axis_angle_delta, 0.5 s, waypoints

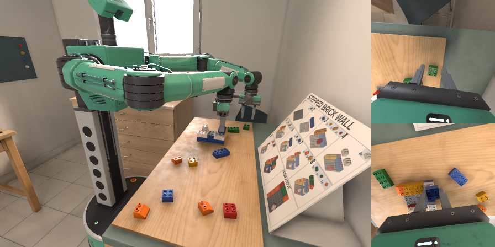R 630 -62 97, 0 0 -100, 2 -100 0, 31. L 742 193 73, 0 -1 -100, 99 -12 0, 44. Base. Camera 690 -795 406, -28 89 -37, 96 30 -1

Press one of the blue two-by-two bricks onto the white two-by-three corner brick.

right position: -0.3 1.6 -1.0; rotation: 0.02 0.01 -1.00 2.7; gripper: 0.0
left position: 0.0 0.0 0.0; rotation: 0.20 -0.62 0.76 0.5
base: 0.0 0.0 0.0
